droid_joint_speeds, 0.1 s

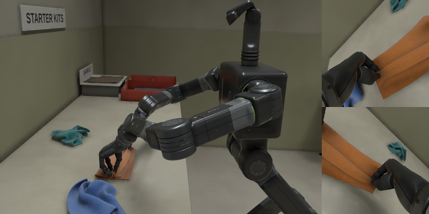R joints 56 42 -70 112 32 -82 71, 479 -162 29, -6 1 -100, 99 -10 -6, 0, tips 15 39 124, 20 51 126, 4 52 125, -13 48 122, -28 51 110. L joints 80 29 -97 97 45 -63 70, 523 59 29, -5 1 -100, -98 19 5, 1, tips 15 -35 124, 22 -50 126, 4 -52 126, -13 -49 122, -28 -51 110. Torso joints 284. Base. Camera 398 1085 602, -5 -96 -29, -100 4 4

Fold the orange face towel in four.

[0.00, 0.00, 0.00, 0.00, 0.00, 0.00, 0.00, 0.71, -0.008, -0.158, 0.023, 0.000, 0.117, 0.007, -0.003, 0.081, 0.007, 0.003, 0.083, -0.008, 0.009, 0.078, -0.004, 0.00, 0.00, 0.00, 0.00, 0.00, 0.00, 0.00, 0.71, -0.012, 0.153, 0.024, 0.006, -0.126, 0.006, 0.001, -0.085, 0.004, 0.001, -0.072, -0.004, 0.004, -0.092, -0.004, 0.000, 0.000, 0.000, 0.00]
